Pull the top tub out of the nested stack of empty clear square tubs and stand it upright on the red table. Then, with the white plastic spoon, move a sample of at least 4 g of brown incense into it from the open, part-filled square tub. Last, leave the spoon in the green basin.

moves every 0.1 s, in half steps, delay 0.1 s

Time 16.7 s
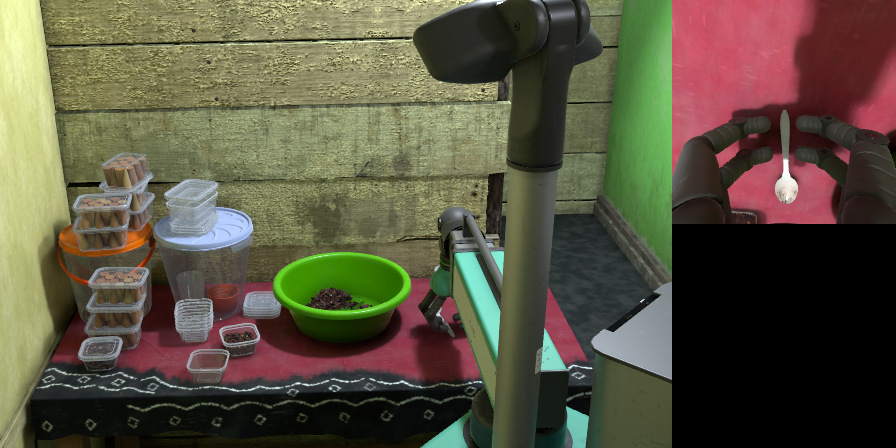C523 R558743664500600500403500475024t518480631i518520631m482520630r482480630e559681639

hold
hold
R496500502
R492500502
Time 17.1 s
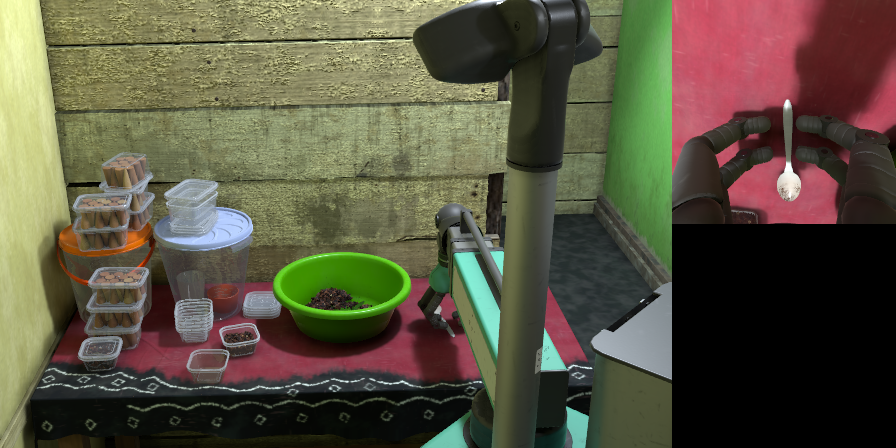C523 R558743664500600500403500475024t518480631i518520631m482520630r482480630e559681639

hold
R498500500500498502500
hold
R500500500500500500500
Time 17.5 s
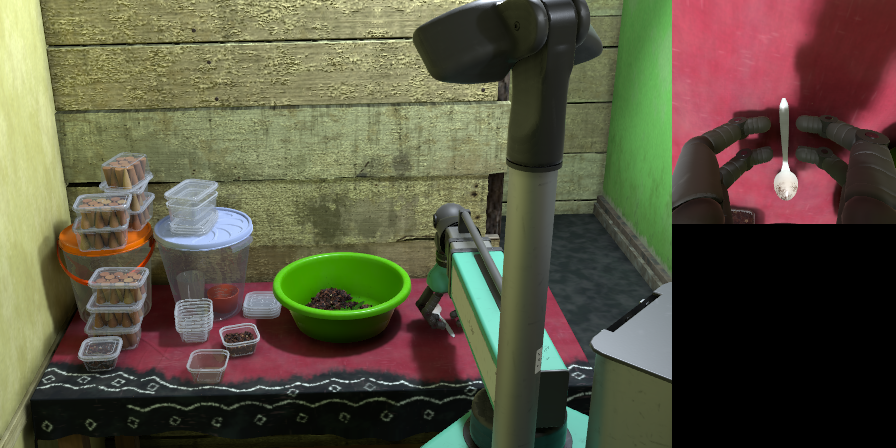C523 R557743664499600500403500474024t518480631i518520631m482520630r482480630e559681639

hold
R500508500e498508500
R500518500e500518500
R500524500e500524500
R500516500e500516500
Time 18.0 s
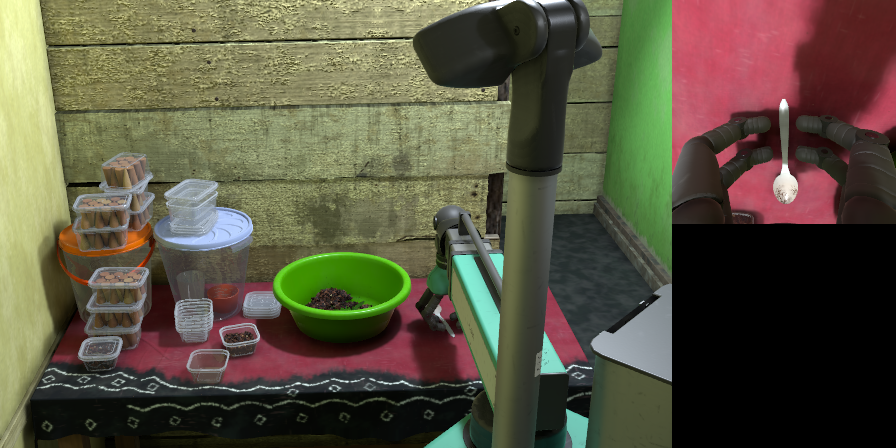C523 R557746664500600500403500474024t518480631i518520631m482520630r482480630e558684639

hold
hold
Rt500501501i500499501m500499501r500501501
Rt500505501i500496501m500496501r500504501
hold
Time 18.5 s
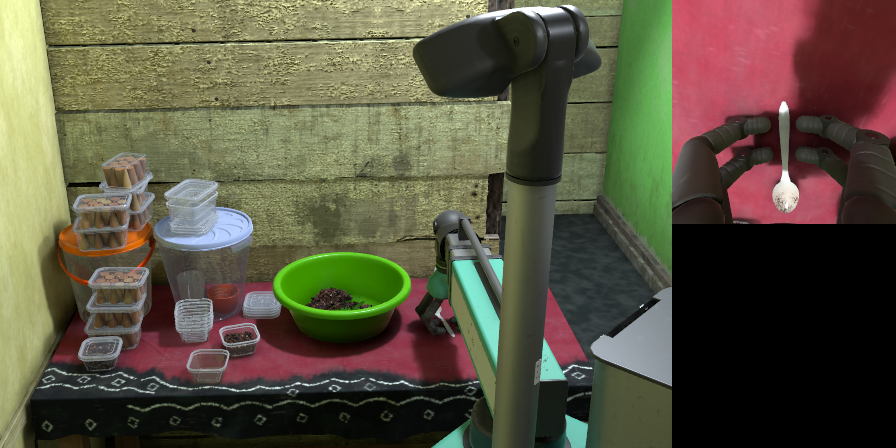C523 R557746664500600500403500474022t518481630i518519630m482519630r482481630e558685639

Ri500496500m500495500r500504500
Rt500503500i500495500m500495500r500505500
hold
Rt500502501i500496501m500496501r500504501
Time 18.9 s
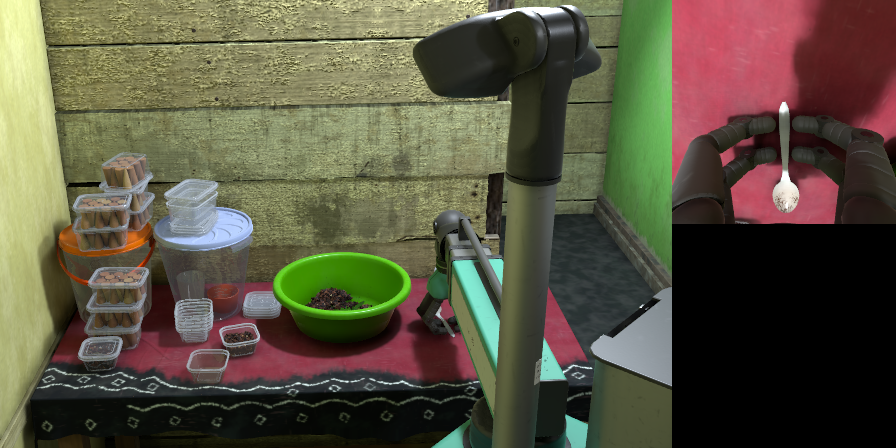C523 R557746664500600500403500474012t518486630i518514630m482514630r482486630e558685639

Rt500502501i500496501m500496501r500504501
Rt500503501i500496501m500496501r500504501
Rt500503500i500496500m500495500r500505500
Rt500499500i500499500m500499500r500501500
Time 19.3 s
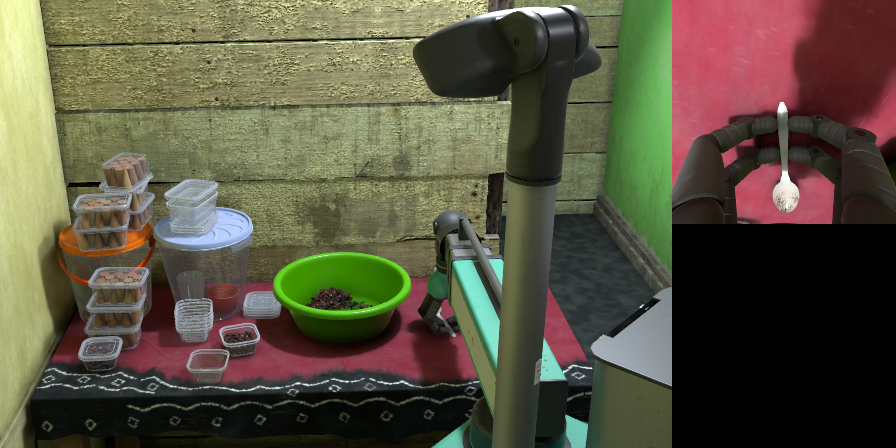C523 R557746664500600500403500474007t518488630i518511630m482510630r482489630e558685639

Rt500500499i500497498m500497498r500503498
Rt500502498i500495497m500495497r500505497
Rt500502499i500496498m500496498r500505498
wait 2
R500498500
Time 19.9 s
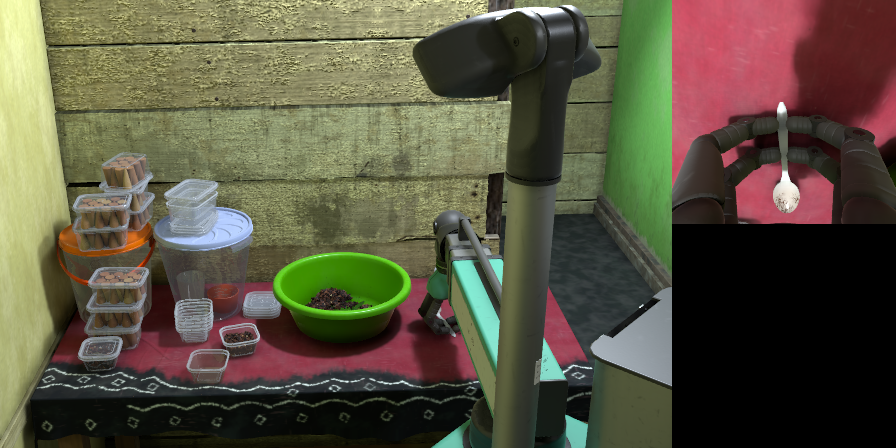C523 R557746664500600500403500474006t518488629i518510629m482510630r482490630e558685639

R500486500e500486500
R500470500e500470500
R500456500i500497499e500460500
R500452500e500456500
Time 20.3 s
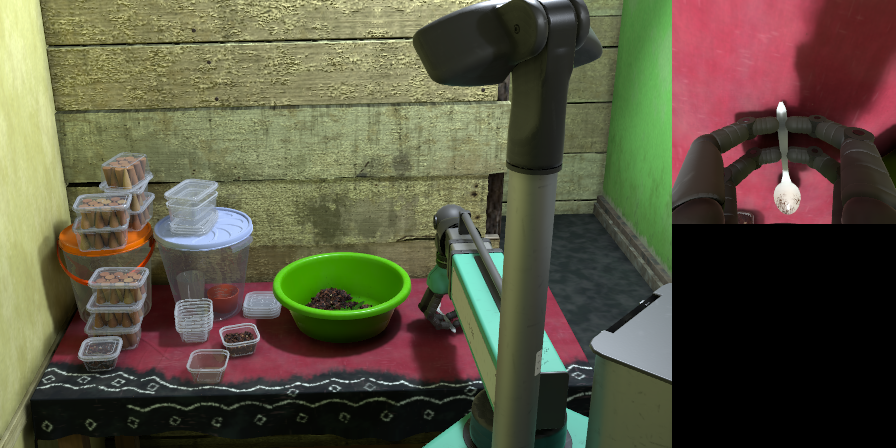C523 R557740664500600500403500474005t518488629i518509629m482510630r482490630e558679639

R500456500e500456500
R500470500e500470500
R500488500
hold
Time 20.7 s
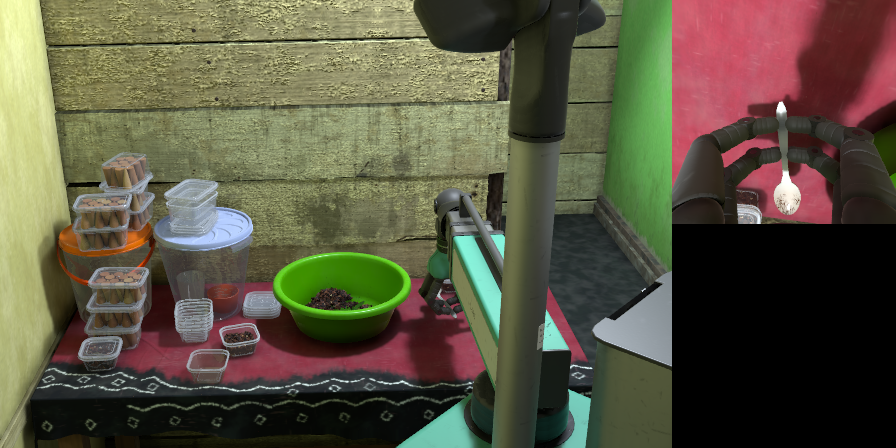C523 R557734664500600500403500474005t518488630i518509630m482510630r482490630e558673639

hold
R504500476500508500500
R506500448500516500500
R494500420498522498500
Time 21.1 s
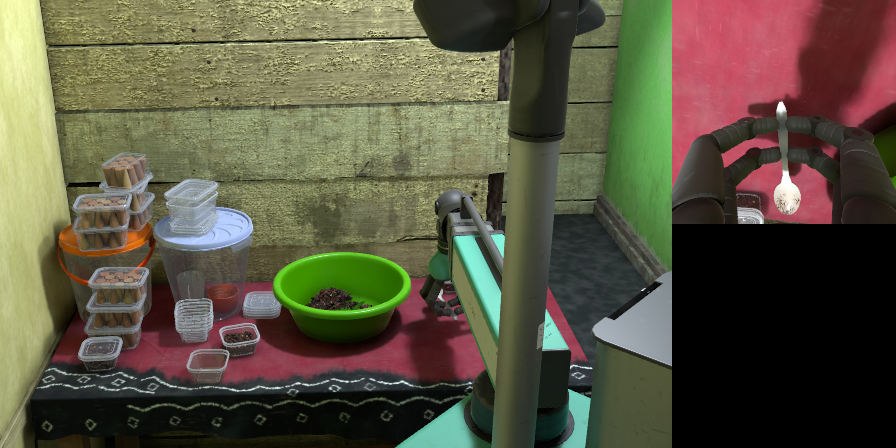C523 R558734659500600500402500480005t518488630i518509630m482510630r482490630e559673634

R474500406494524498500
R454498404488524496500
R440498412480524494500
R430494420474524492500
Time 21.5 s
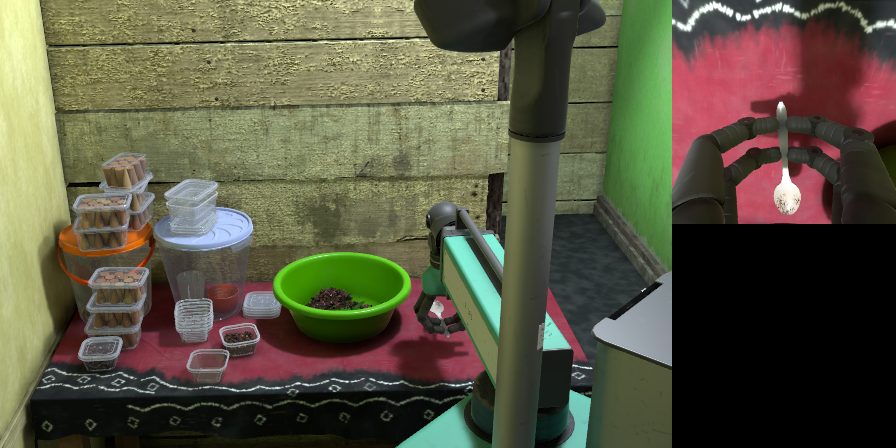C523 R549734638502600491400502498005t518488630i518509630m482510630r482490630e550673619

R424492426474522492500
R416490434478522494500
R408490440480524496500
R402492452484524502500
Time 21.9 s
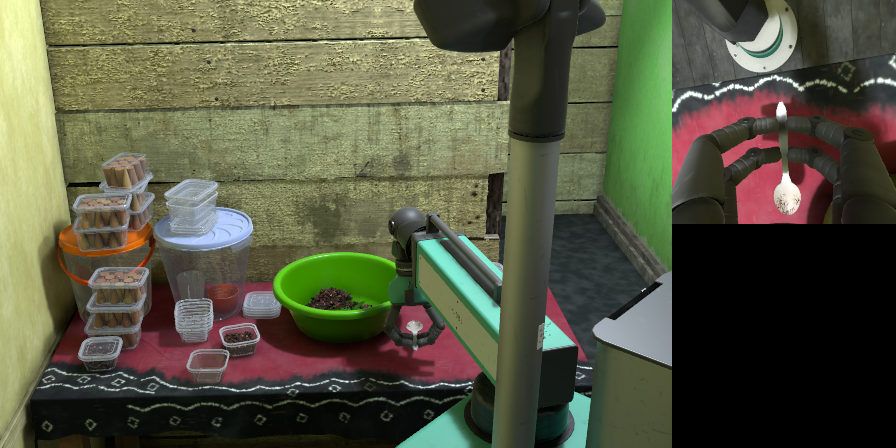C523 R530732622505596474402509515005t518488630i518509630m482510630r482490630e535673614

R400494460490524510500
R396494470490526514500
R394490480486526514500
R392482494478524514500
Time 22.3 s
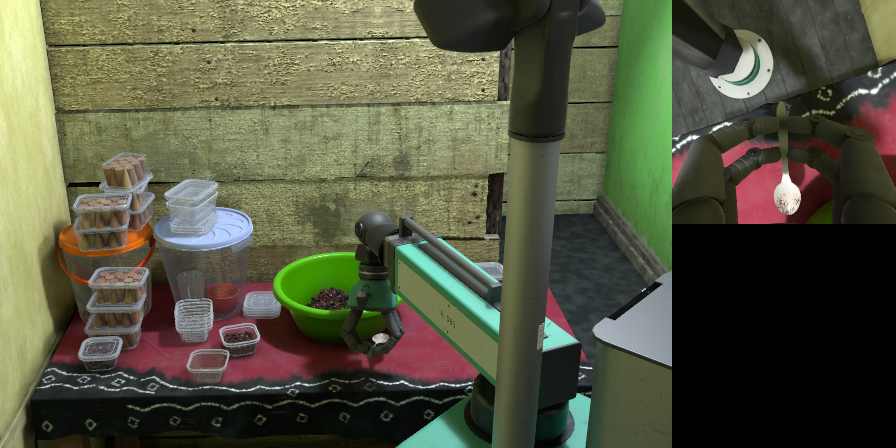C523 R505730615491593465406504535005t518488630i518509630m482510630r482490630e522673613

R392476504474522516500
R394472516472522516500
R396466520472522514500
R398464526472522516500
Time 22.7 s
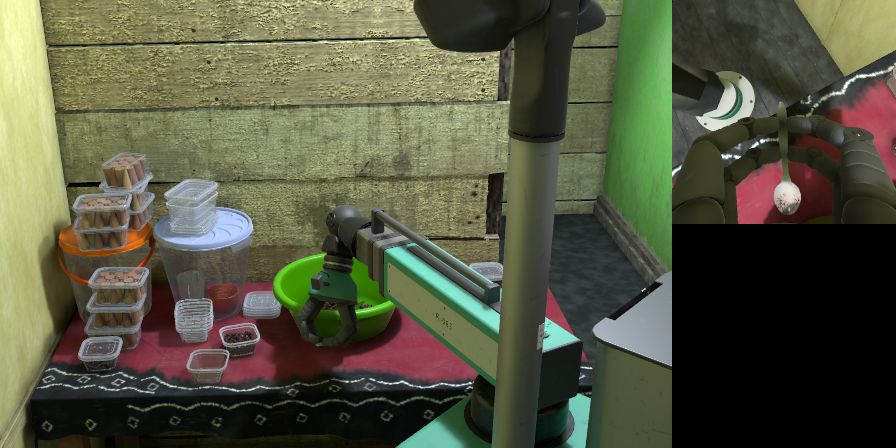C523 R481723617475583449413503549005t518488630i518509630m482510630r482490630e510673624

R400462528472522516500
R402460528472518516500
R402458526474514518500
R404454526476510518500
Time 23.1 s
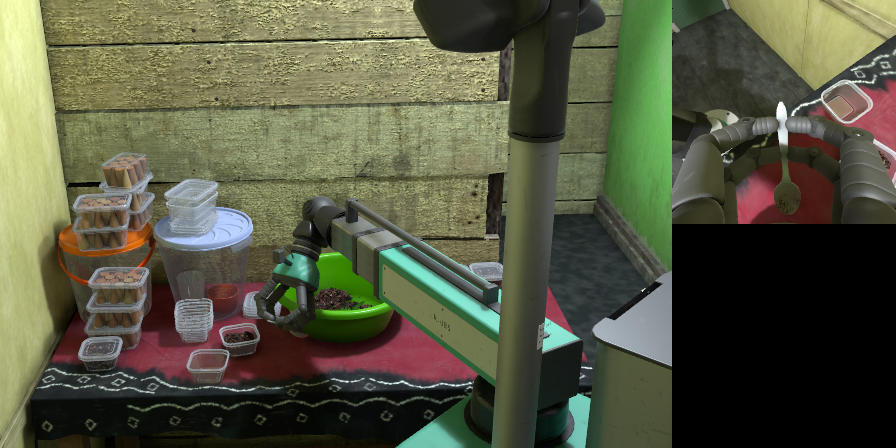C523 R459714623459567438419504559005t518488630i518509630m482510630r482490630e498673637

R404454526476506518500
R404458526478502514500
R408464524482500512500
R422476518490500508500
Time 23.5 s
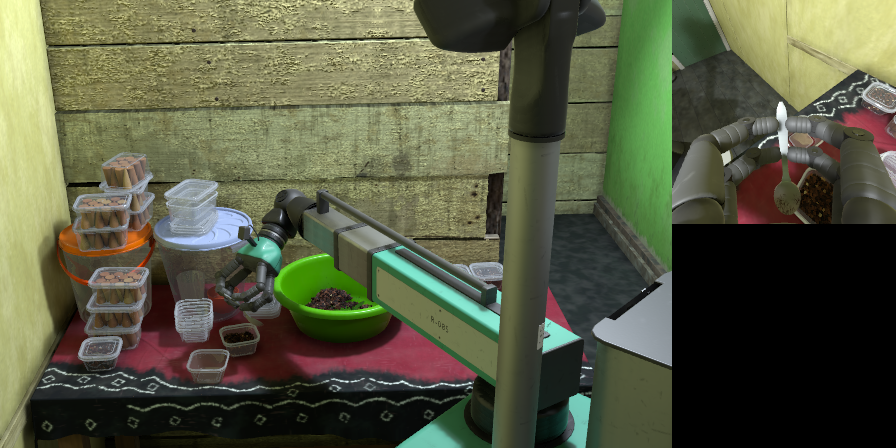C523 R438706628452553430419505559005t518488630i518509630m482510630r482490630e483673649

R444486514494502506500m500496498r500505497
R470492506
R492498502
hold
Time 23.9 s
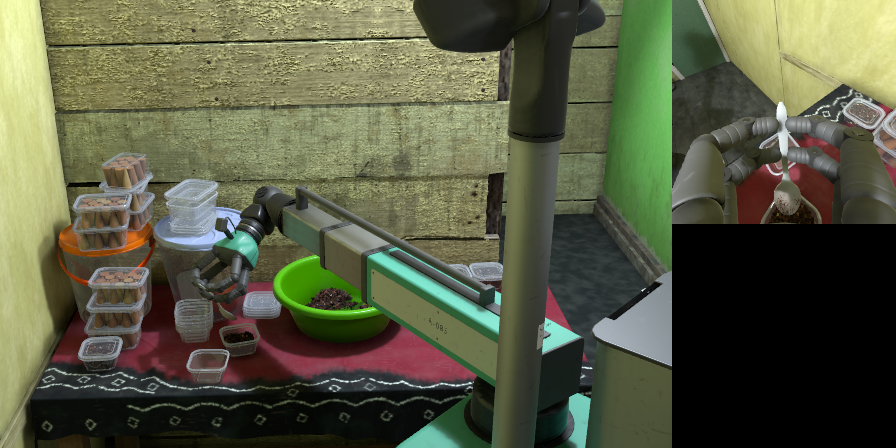C523 R433704629451551429420505559005t518488630i518509630m482510630r482490630e477673652

hold
R500502500
R500510500e498510500
R500526500e498526502
R500542500e498538500
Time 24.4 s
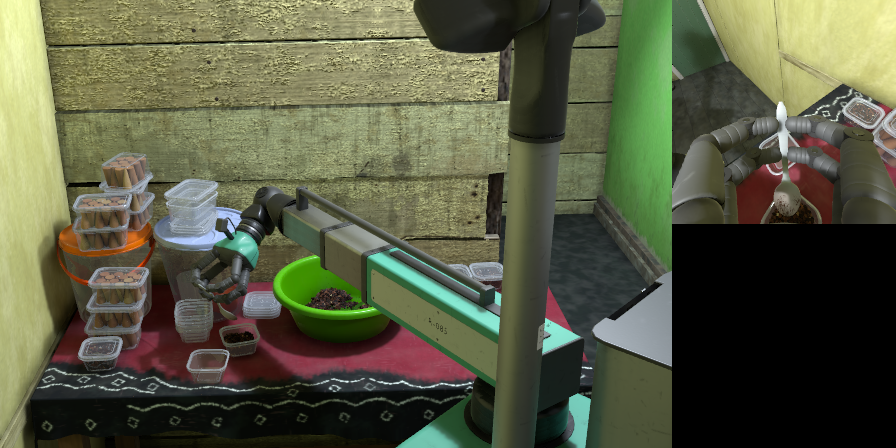C523 R433706629451551430420505559006t518488630i518509630m482510630r482490630e477675652

R500550500e498544500
R500546500e498544500
R500536500e500538502
R500518500e500520502
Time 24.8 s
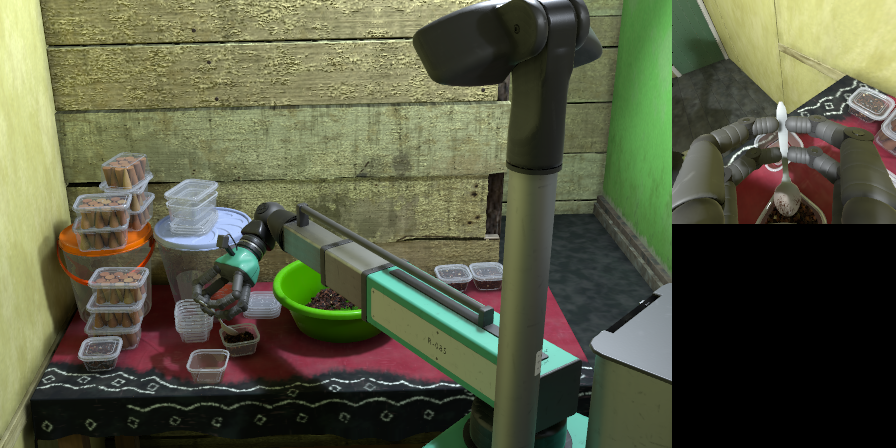C523 R433717629451551430420505559006t518488630i518509630m482510630r482490630e477685652

hold
hold
R500502500502498500500
R504512500506494498500
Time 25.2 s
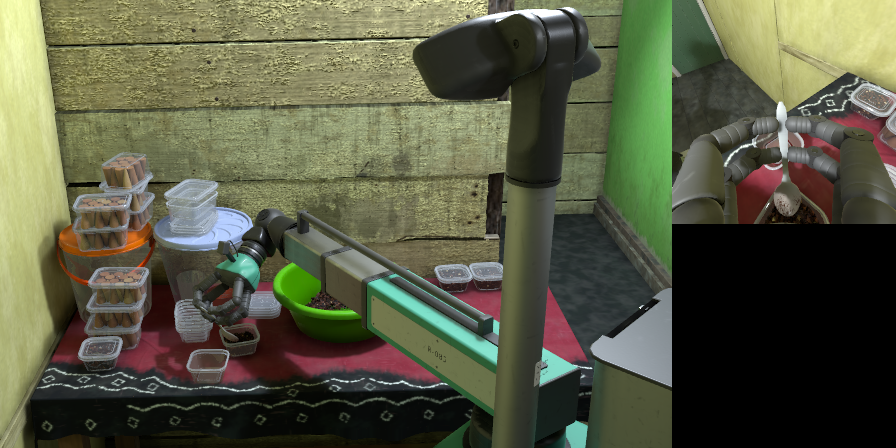C523 R433717629451552430419504559006t518488630i518509630m482510630r482490630e477685652

R506522500512488494500
R506528500514488492500
R504528500516490492500
R502526502514492492500
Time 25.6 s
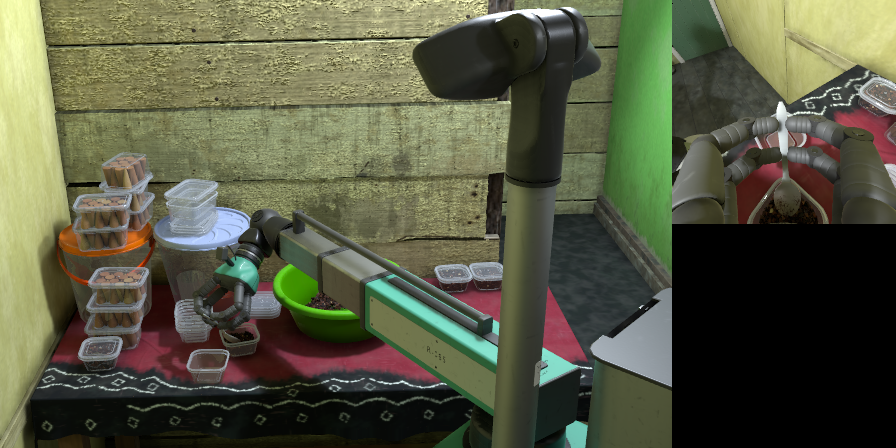C523 R434722629459559431416503553006t518488630i518509630m482510630r482490630e473685651

R498520508512494494500
R496514514508496496500
R498508516
R504506514502500498500
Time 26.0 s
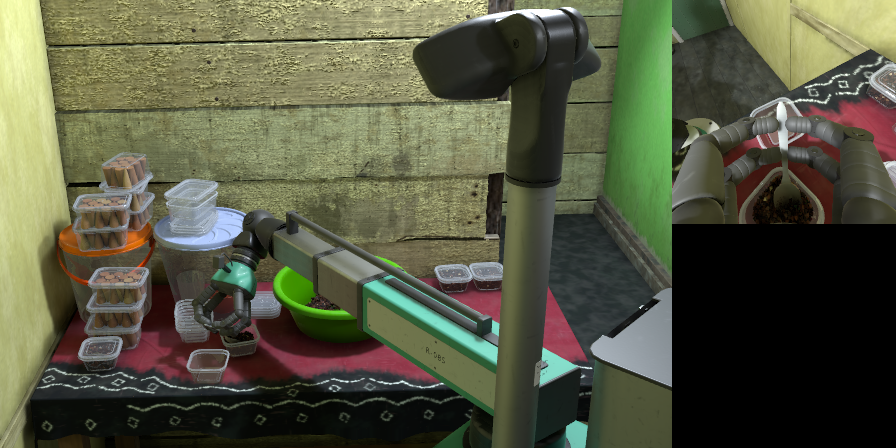C523 R434726631464566434414503550006t518488630i518509630m482510630r482490629e471685652

R510504510
R514502506502502500500
R514502504502504500500
R510500502500504500500
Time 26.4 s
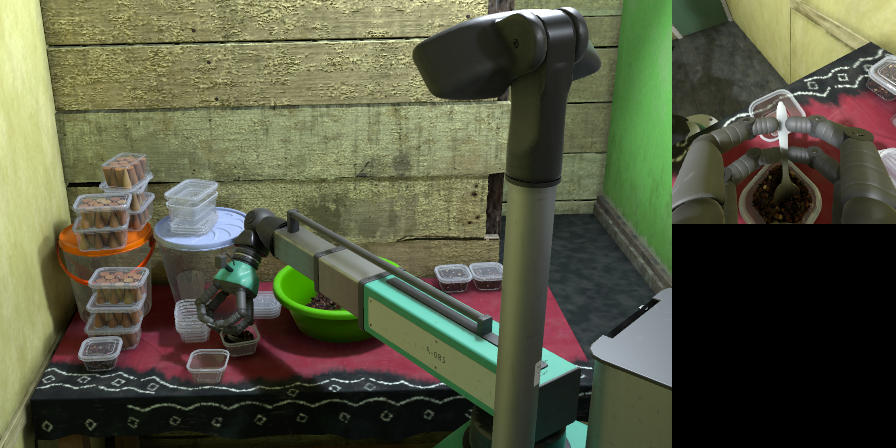C523 R436727633464567436414502551006t518488630i518509630m482510630r482490629e473685652

hold
R500500500
hold
hold
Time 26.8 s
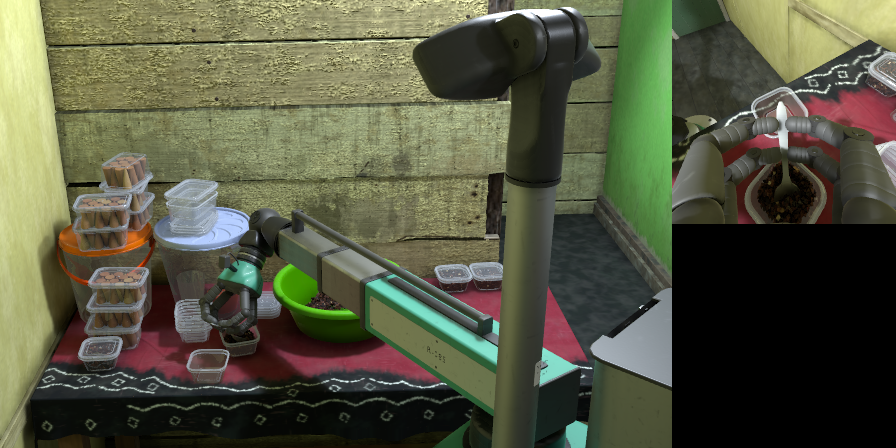C523 R437727634463567436415503552006t518488630i518509630m482510630r482490629e474685652

R500496500
R500484500e500484500
R500472500e500472500
R500472500e500470500
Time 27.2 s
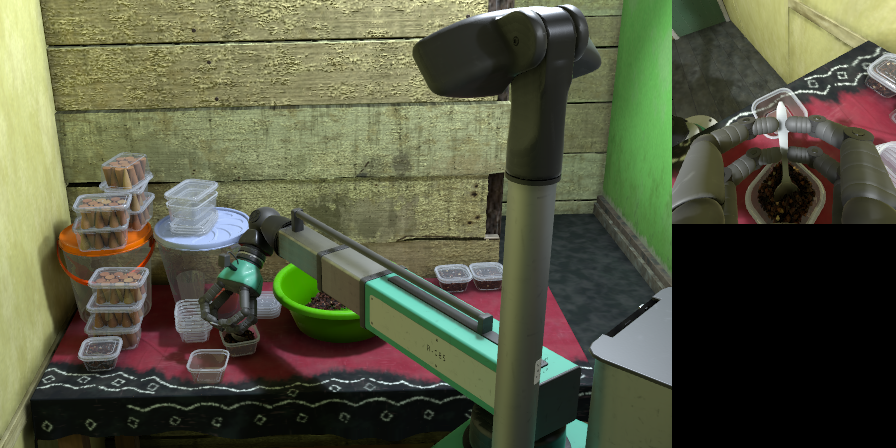C523 R437724634463567436415503552006t518488630i518509630m482510630r482490629e474682652

R500482500e500482500
hold
hold
R500502500
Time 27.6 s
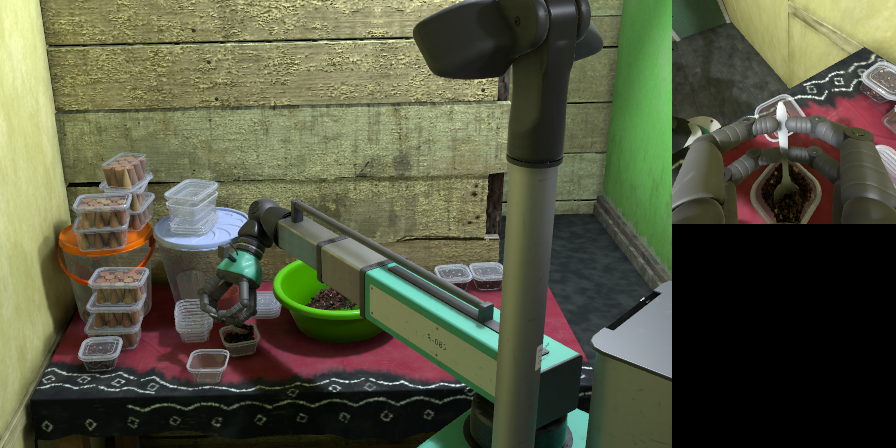C523 R437721634463567436415503552006t518488630i518509630m482510630r482490629e474680652

R500506498502500498500
R498522490512498492500
R498536484522496488500
R496538484526496488500
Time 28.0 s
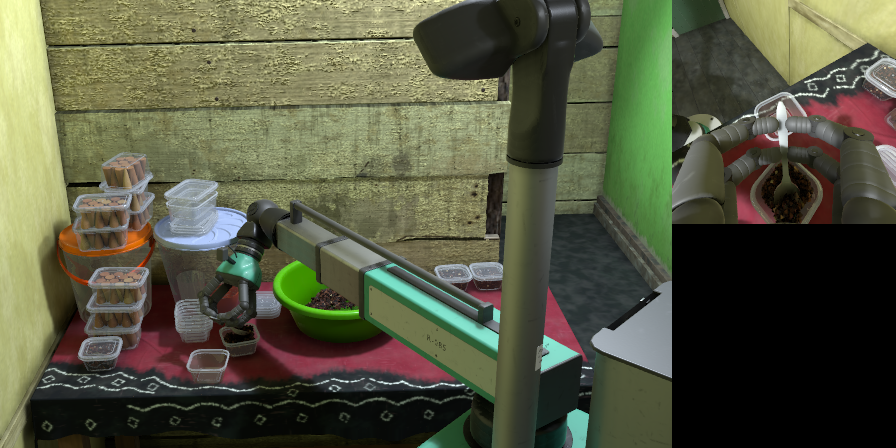C523 R437726632467574441414503551006t518488630i518509630m482510630r482490629e472680648

R496534490524498488500
R496526492518500490500
R498518496514500492500
R498510498
